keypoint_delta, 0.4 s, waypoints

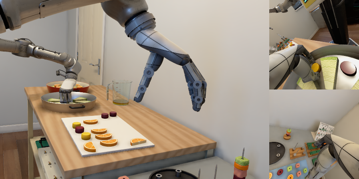R 76 113 505, 0 100 0, 96 0 -27, 104, tips 9 -10 133, 25 112 135, 7 113 135, -11 113 131. L -356 357 1276, 0 100 0, 0 0 100, 20, tips 14 -25 134, 16 -75 135, 7 -48 68, -11 -47 60. Base. Camera 385, 1 19 98, 100 -7 0

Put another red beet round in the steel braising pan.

R500500500 L510439479501500505498500496t500504500i500496500m500501506r500503507 B500500500
